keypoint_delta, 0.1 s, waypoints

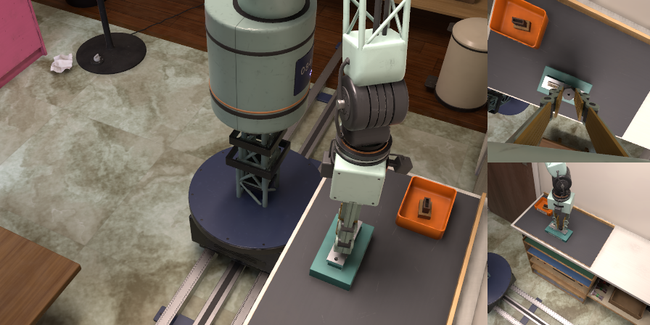R 187 882 653, 0 100 0, -21 0 -98, 30. Base. Camera 976, -1 72 69, 100 1 0

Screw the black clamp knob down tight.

R501500500497500470502500530 B500499500
